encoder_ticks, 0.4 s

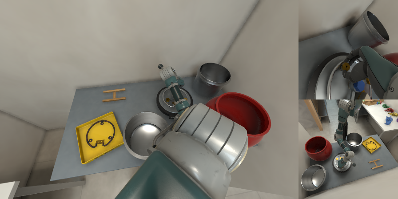R joints -3 26 32 97 -13 -100 74, 313 -576 102, -1 0 -100, -34 -94 0, 22, tips 14 29 124, 24 67 126, 6 64 125, -10 42 56, -22 41 51. Torso joints 774. Base. Head -48 56. Camera 99 -58 734, 37 -41 -83, -74 -67 0
2010,2345,2415,3148,1903,914,2893,22,14,29,124,24,67,126,6,64,125,-10,42,56,-22,41,51,774,0,0,2048,1502,2685

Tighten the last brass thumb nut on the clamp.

1747,2429,2486,3227,2286,1285,2458,35,14,23,124,23,72,125,6,72,125,-10,40,61,-21,40,54,774,0,0,2048,1502,2685
